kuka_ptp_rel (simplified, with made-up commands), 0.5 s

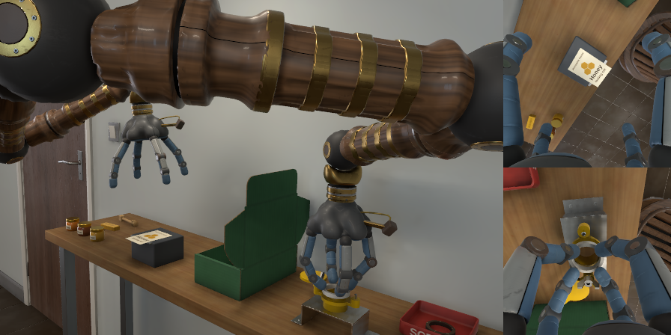R joints 36 86 -104 107 81 -78 -76, 631 -103 955, 0 0 -100, -85 53 0, 39, tips 0 -29 177, 31 -1 177, 1 30 177, -31 -1 178. L joints -83 -64 106 137 83 -112 127, 423 462 1110, 9 -8 -99, 5 -99 9, 195, tips 0 110 179, 110 0 179, 0 -110 179, -110 0 179. Torso joints 402. Base. Camera 31 -684 1317, 54 83 -15, 84 -54 3

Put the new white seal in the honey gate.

R: PTP_REL {A1 -0.27, A2 -1.27, A3 -1.01, A4 -0.97, A5 -1.28, A6 0.71, A7 -0.29}
R: GRIP(23.6)
L: PTP_REL {A1 -0.15, A2 -0.03, A3 -0.03, A4 -0.15, A5 -0.04, A6 0.01, A7 0.01}
